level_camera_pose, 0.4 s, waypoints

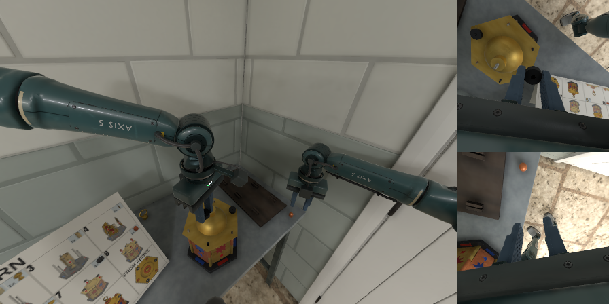R 251 456 378, 0 100 0, 91 0 -42, 31. L -58 328 249, 0 100 0, -50 0 -87, 23. Base. Camera 618, 0 53 85, 100 0 0
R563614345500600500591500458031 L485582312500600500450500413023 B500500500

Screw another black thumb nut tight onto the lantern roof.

R563614345500600500591500459031 L486603312501600500451501413013
